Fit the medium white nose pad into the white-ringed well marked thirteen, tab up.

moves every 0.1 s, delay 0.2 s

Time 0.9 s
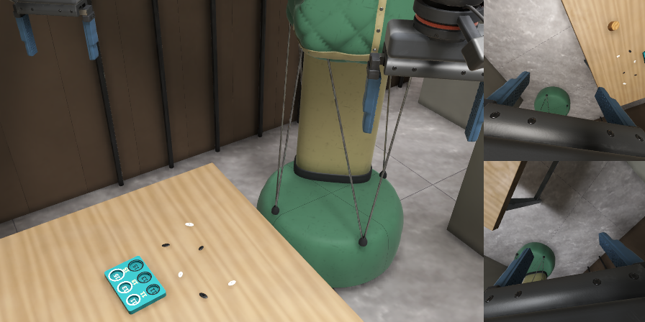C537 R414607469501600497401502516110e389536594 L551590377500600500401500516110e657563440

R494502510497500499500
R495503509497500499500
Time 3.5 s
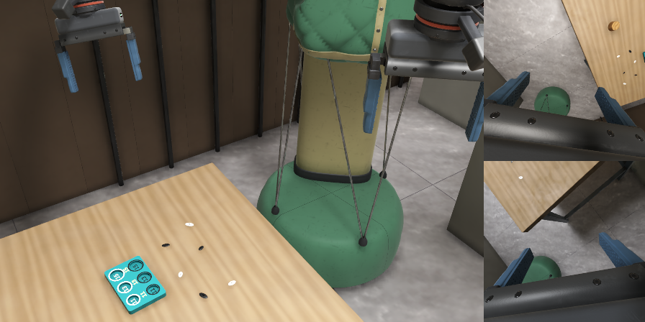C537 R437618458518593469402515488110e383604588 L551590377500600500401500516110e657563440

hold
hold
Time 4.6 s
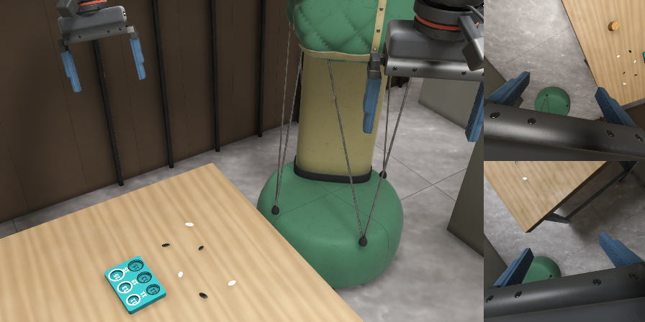C537 R437617458518593468402515487110e383605587 L551590377500600500401500516110e657563440

R516505479502496502500
R522507470503495503484
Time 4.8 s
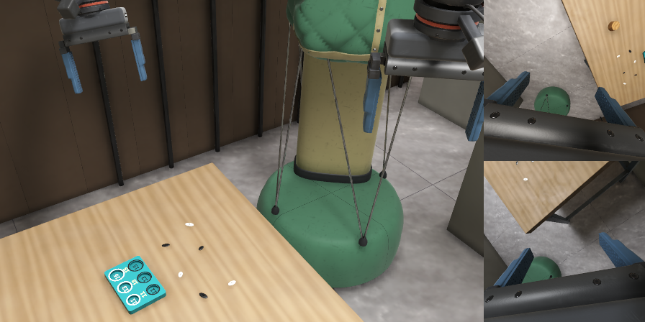C537 R439618456518593469402514486107e384609583 L551590377500600500401500516110e657563440

R527509463504494504500
R529509461504494504489
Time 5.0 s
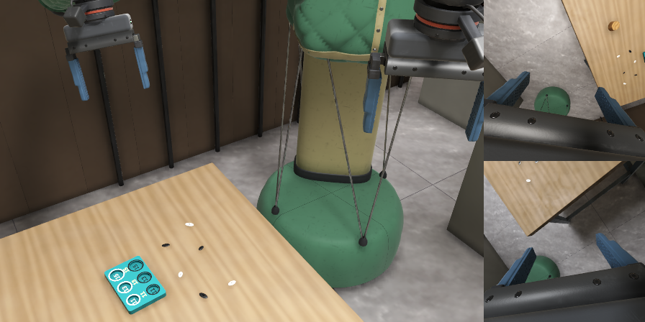C537 R444620449517594472402513483091e388617571 L551590377500600500401500516110e657563440

R531510459503494504500
R532510459503493504489e525511440
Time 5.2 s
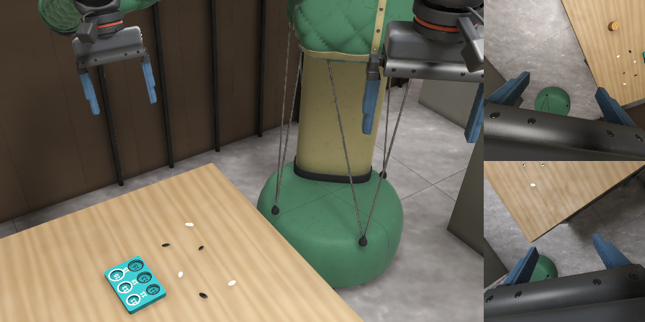C537 R451623438516596477403510477080e392623557 L551590377500600500401500516110e657563440

R531510459503493504500e520494446 L501498502
R529509459503494504490e520490450
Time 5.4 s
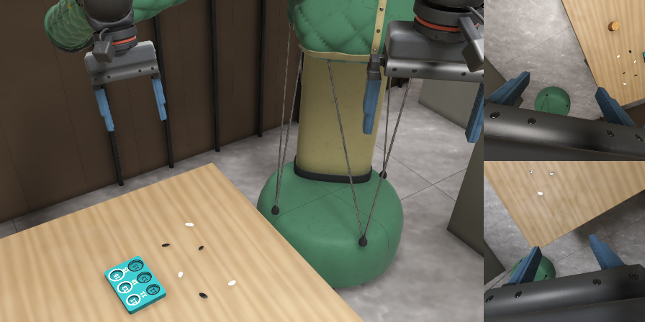C537 R458626428514597480404508472069e398625544 L551590377500600500401500516110e657563440

R530510459503494504500e527498447
R529510460503494503489e529499450
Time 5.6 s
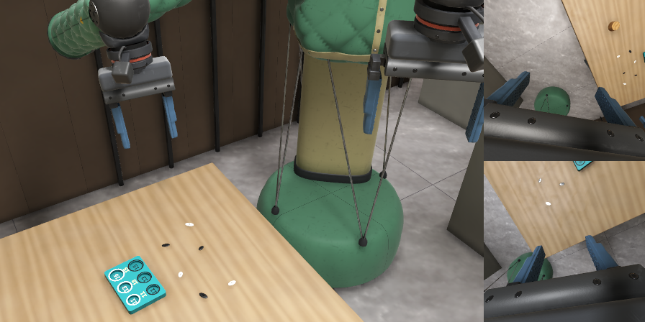C537 R464628419512598484405506468059e402623533 L551590377500600500401500516110e657563440

R530511458504493503500e532497449
R530510458503493504489e532491451
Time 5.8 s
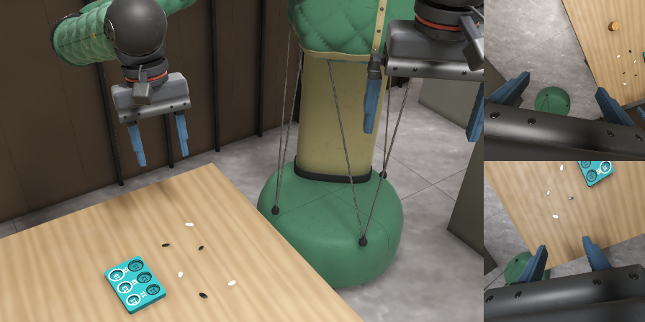C537 R471631410510599487407505464048e407622523 L551590377500600500401500516110e657563440

R530512458503494504500e534493453
R528512460503494504489e537496455 L502498502
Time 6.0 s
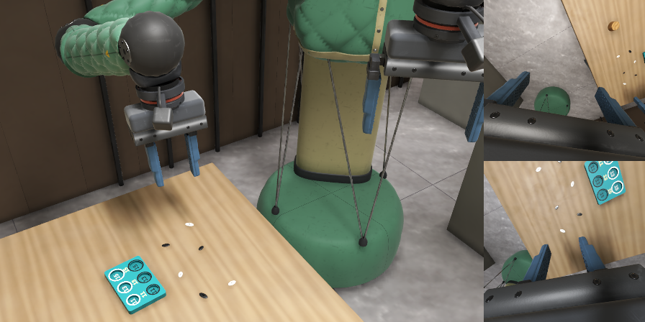C537 R477634400508599491409503459037e414620512 L551590377500600500401500516110e657562440

R528515461503493504500
R528518461503493504494
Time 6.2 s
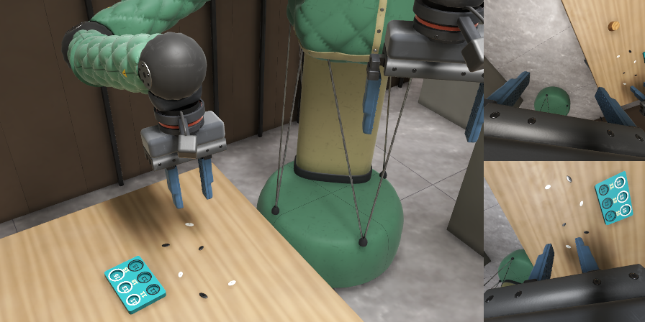C537 R483637391505600494411502454026e421619503 L551590377500600500401500516110e657563440

R524520466503494503500
R519522473502495503500
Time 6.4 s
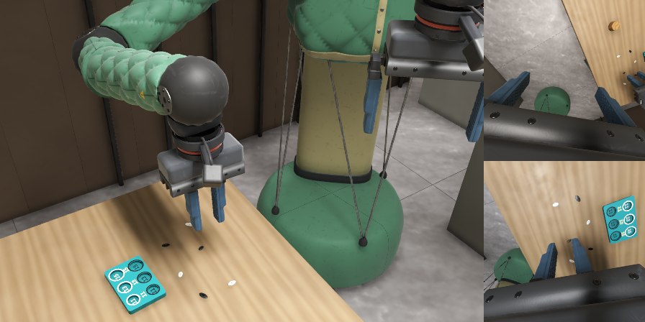C537 R488640384503600497413501451020e430618494 L551590377500600500401500516110e657562441

R513522482501496502500
R509520489501498501500
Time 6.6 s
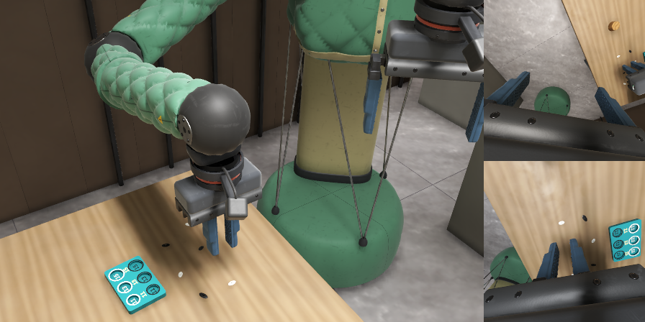C537 R492645378501600499415501447020e436618489 L551590377500600500401500516110e657562440

R504516495 L500498501
R502511498 L500498501
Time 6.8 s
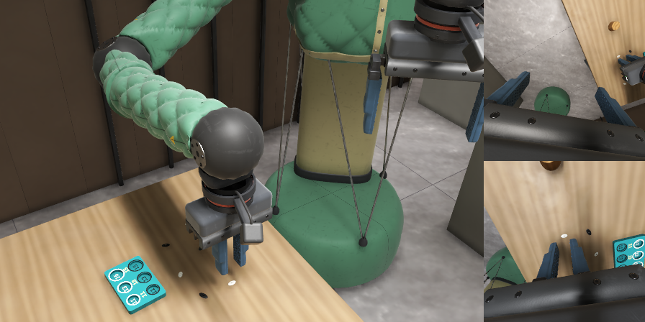C537 R494650375500600501416501446020e440619487 L551590377500600500401500516110e657562440

R500504500499500500500
hold
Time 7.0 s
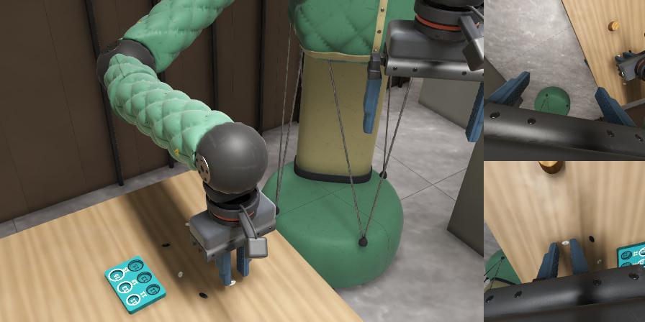C537 R495653374500600501416501446020e440620487 L551590377500600500401500516110e657562440

hold
R501498501
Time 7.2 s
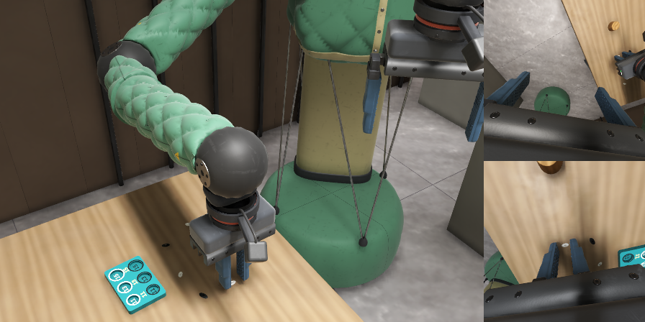C537 R495653374500600500416500445020e440621487 L551590377500600500401500516110e657562441

R501499501
R501501500
R501503500
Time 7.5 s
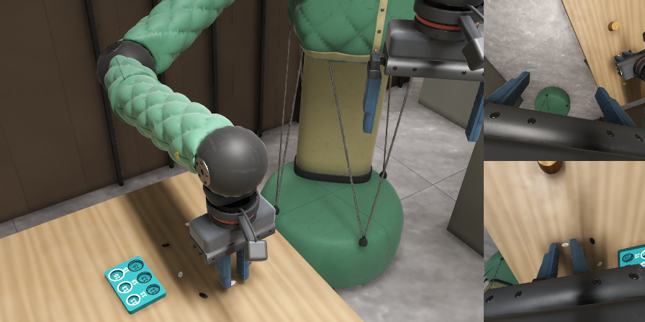C537 R495654374500600500416500446020e440621487 L551590377500600500401500516110e657562440

R501504501
R501503501
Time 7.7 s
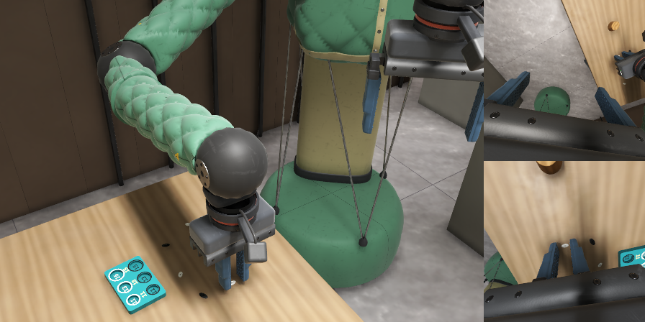C537 R495654374500600500416500446020e440621487 L551590377500600500401500516110e657562440

R501502501
R501501501
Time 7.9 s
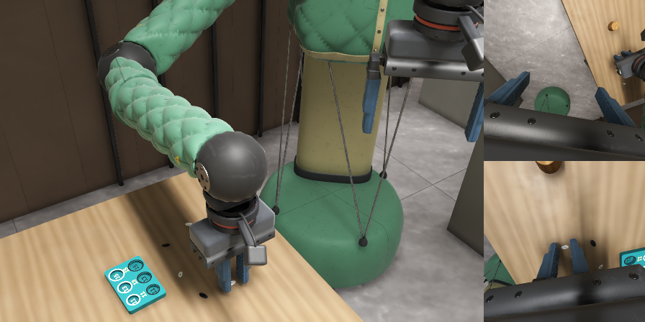C537 R495656374500600500416500446020e440622487 L551590377500600500401500516110e657562440

hold
hold
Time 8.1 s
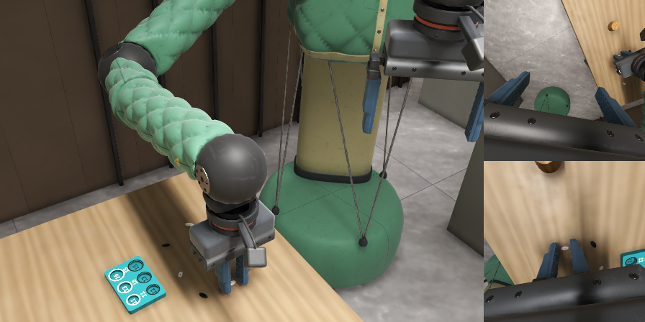C537 R495656374500600500416500446020e440622487 L551590377500600500401500516110e657562440

hold
R501498501500500500497
R501498501500500500496
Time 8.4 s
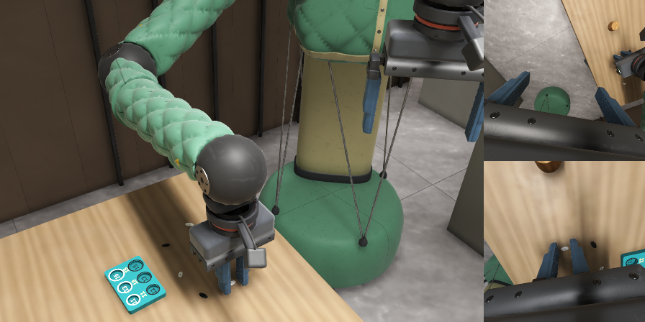C537 R495656374500600500416500446020e440622487 L551590377500600500401500516110e657562440

R501498501500500500497
hold
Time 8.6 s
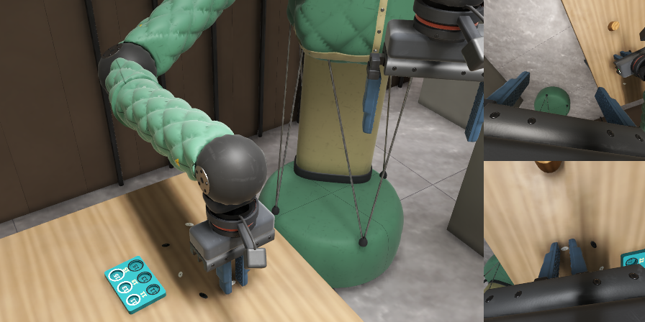C537 R495656374500600500416500446014e440622487 L551590377500600500401500516110e657562440

R501498501500500500497
hold
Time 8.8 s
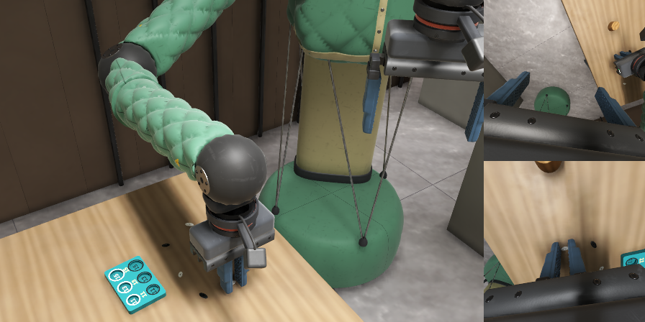C537 R495656374501600500416501446011e440622487 L551590377500600500401500516110e657562440

R501499501500500501497
hold
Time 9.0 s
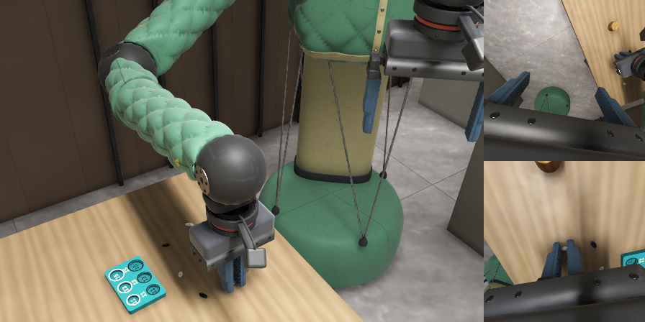C537 R495656374500600500416500446006e440622487 L551590377500600500401500516110e657562440

R501498501500500500497
hold
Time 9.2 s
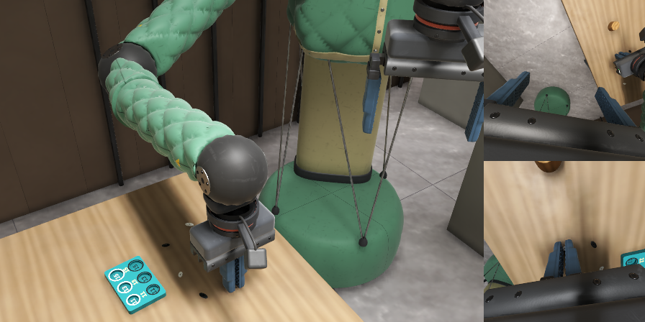C537 R495656374500600500416500446006e441622487 L551590377500600500401500516110e657562440

hold
hold
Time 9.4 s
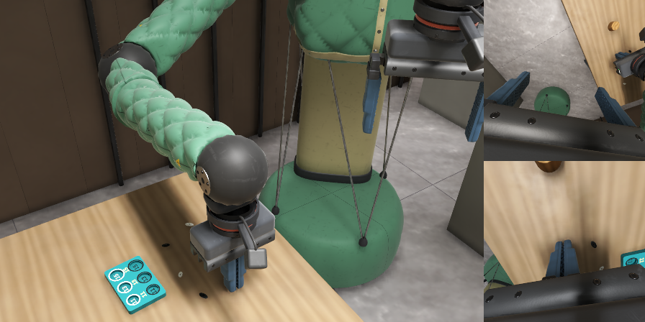C537 R495656374500600500416500446002e441622487 L551590377500600500401500516110e657562440

hold
R501498501500500500508
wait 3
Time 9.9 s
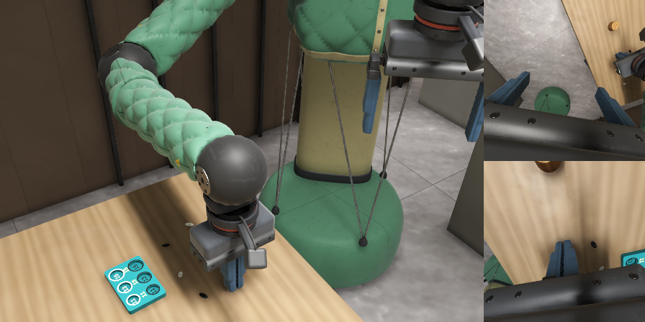C537 R495656374500600500416500446002e441622487 L551590377500600500401500516110e657562440

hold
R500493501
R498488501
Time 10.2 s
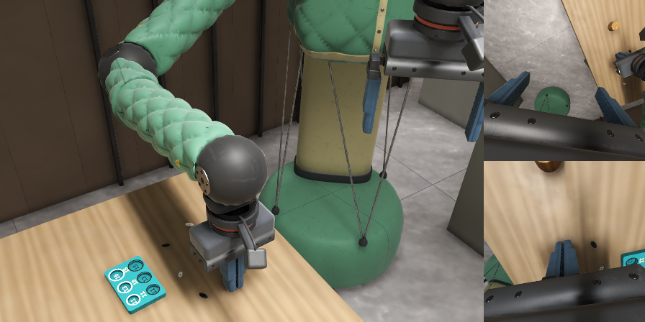C537 R495656374500600500416500446003e441622487 L551590377500600500401500516110e657562440

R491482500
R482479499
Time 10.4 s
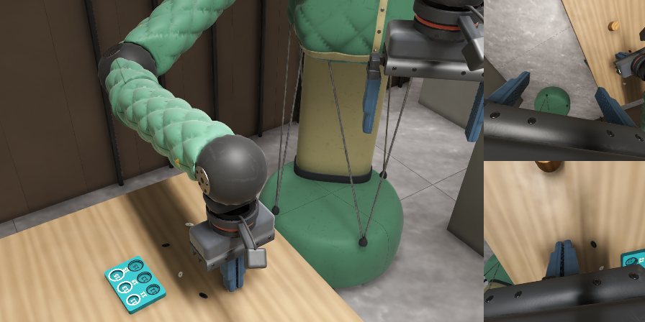C537 R494654374500600500416500446003e440621487 L551590377500600500401500516110e657562440

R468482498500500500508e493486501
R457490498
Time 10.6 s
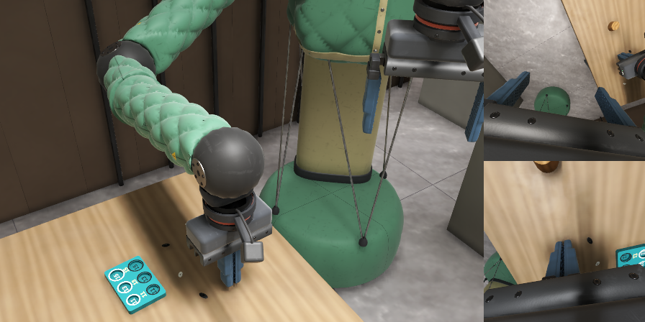C537 R491651374500600500416500446003e439619487 L551590377500600500401500516110e657562440

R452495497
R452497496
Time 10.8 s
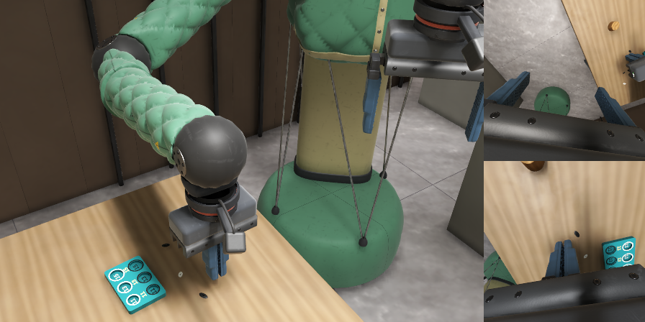C537 R483648373500600500416500446003e435616489 L551590377500600500401500516110e657562440

R458499497
R464500498499500501500
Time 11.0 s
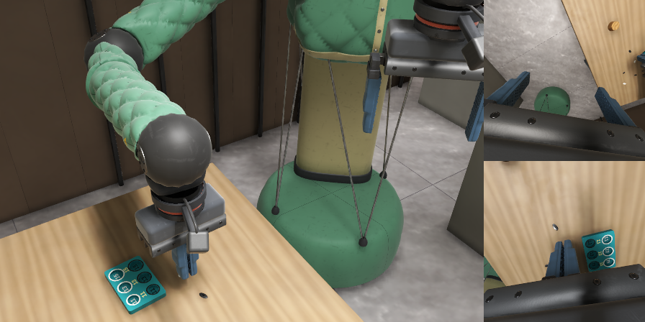C537 R472648372501600501416501445003e432615491 L551590377500600500401500516110e657562440

R473504499
R480507500 L502498501
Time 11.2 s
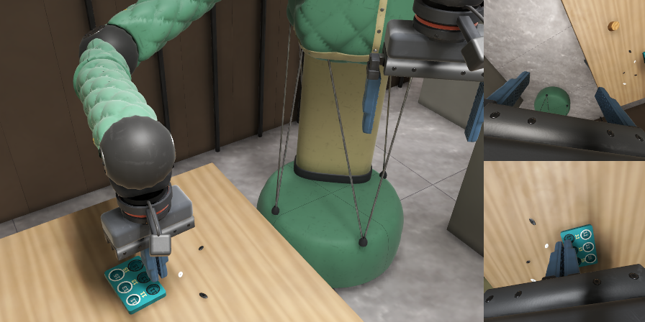C537 R463648372501600501416501446003e430614493 L551590377500600500401500516110e657562440

R490508500
R496506500
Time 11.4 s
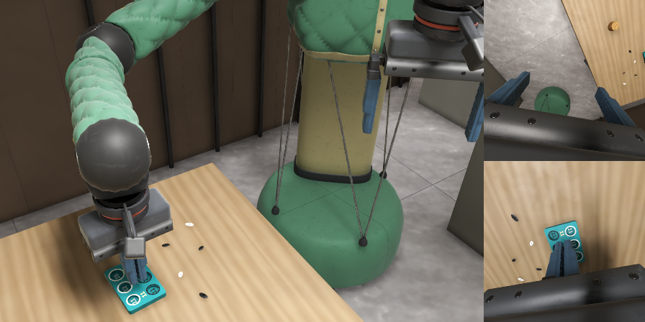C537 R457650371500600500416500445003e429614494 L551590377500600500401500516110e657562441

hold
hold
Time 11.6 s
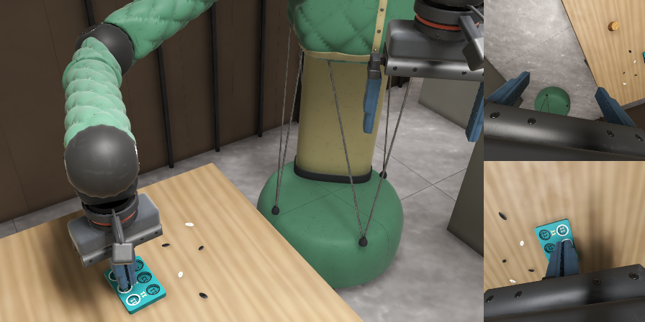C537 R455652371500600500416500446003e429615494 L551590377500600500401500516110e657562441

R501498501
hold
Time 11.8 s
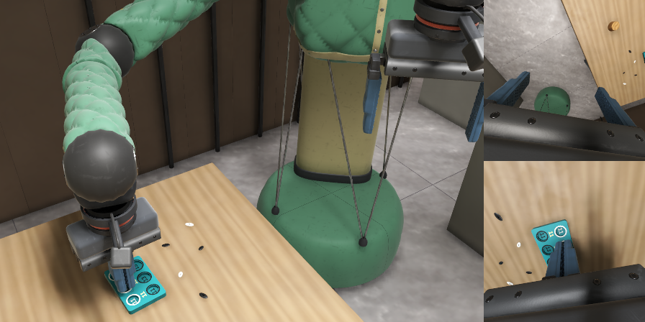C537 R455652371500600500416500446003e429615494 L551590377500600500401500516110e657562440

hold
R501501501
R501504501
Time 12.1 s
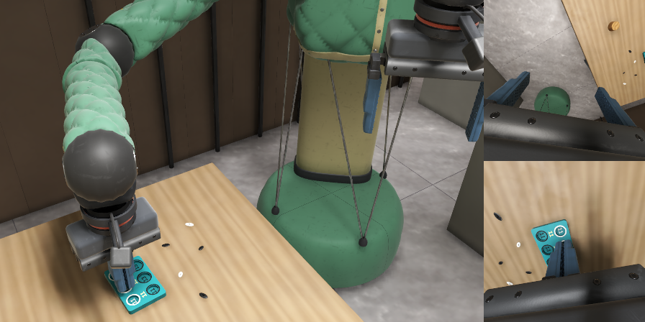C537 R455652371500600500416500446003e429615494 L551590377500600500401500516110e657562440

R501504501
R501503501
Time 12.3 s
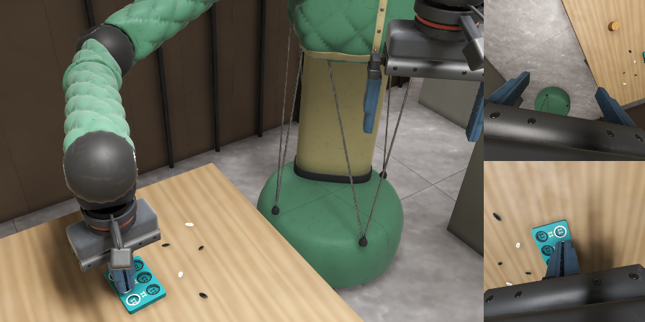C537 R455654371500600500416500445003e429616494 L551590377500600500401500516110e657562440

hold
hold
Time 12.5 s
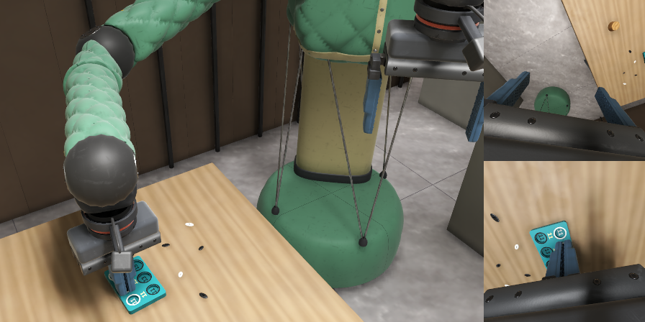C537 R455655371500600500416500446003e429616495 L551590377500600500401500516110e657562441

hold
R501498501500500500511
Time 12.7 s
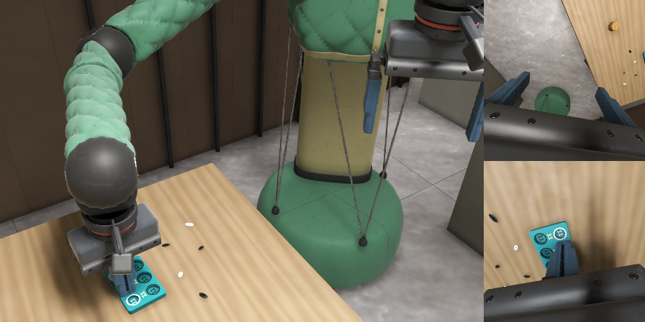C537 R455655371500600500416500445003e429616495 L551590377500600500401500516110e657562441

hold
hold
hold
